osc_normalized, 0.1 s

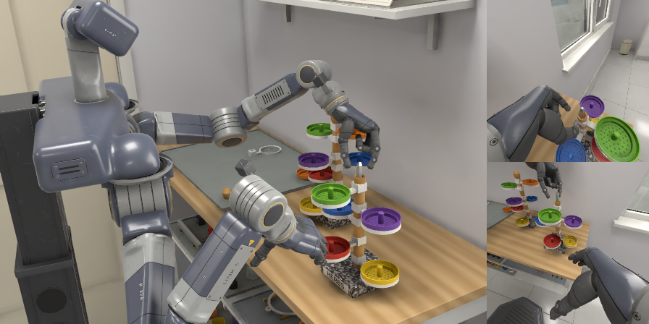R 322 -293 1072, -13 48 -87, 99 12 -8, 96, tips 15 -12 123, 21 106 124, 4 106 125, -13 107 122, -28 104 102. L 581 -105 1141, -25 -40 -88, -85 53 0, 21, tips 16 -21 125, 15 -70 126, 7 -44 68, -10 -41 60, -22 -41 54. Base. Camera 6 -1150 1631, 26 89 -37, 95 -31 -7

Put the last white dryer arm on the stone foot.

[0.000, 0.000, 0.000, 0.000, 0.000, 0.000, -1.00, 0.000, 0.000, 0.000, 0.000, 0.000, 0.000, 0.000, 0.000, 0.000, 0.000, 0.000, 0.000, 0.000, 0.000, 0.000, -0.030, 0.144, -0.004, -0.004, 0.005, 0.060, 0.51, 0.000, 0.000, 0.000, 0.000, 0.000, 0.000, 0.000, 0.000, 0.000, 0.000, -0.002, 0.008, 0.002, -0.001, 0.007, 0.000, 0.000, 0.000]
